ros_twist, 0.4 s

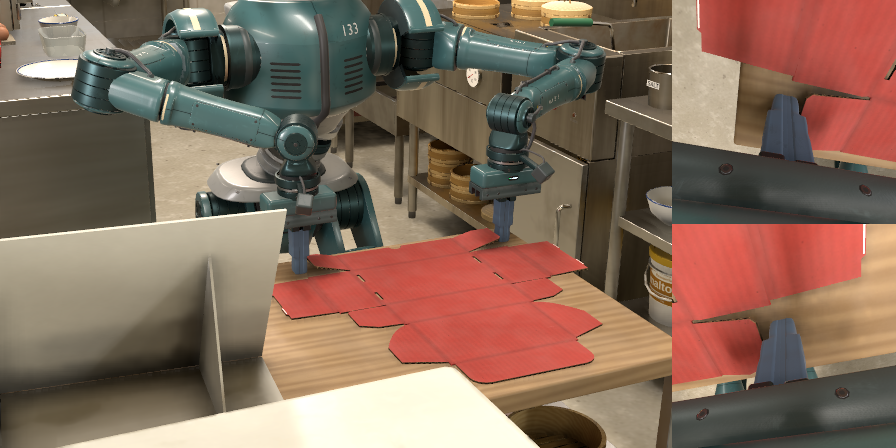R 430 -147 15, 0 1 -100, 1 -100 -1, 0. L 430 215 16, -1 -1 -100, 1 -100 1, 0. Base. Camera 1891 -652 680, -87 34 -36, 36 93 0

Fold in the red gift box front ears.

right_twist: {linear: {x: 0.000, y: 0.039, z: 0.042}, angular: {x: 0.00, y: 0.00, z: 0.00}}
right_gripper: {position: 0.000}
left_twist: {linear: {x: 0.001, y: -0.038, z: 0.041}, angular: {x: 0.00, y: 0.00, z: 0.00}}
left_gripper: {position: 0.000}
cmd_vel: {linear: {x: 0.000, y: 0.000}, angular: {z: 0.000}}
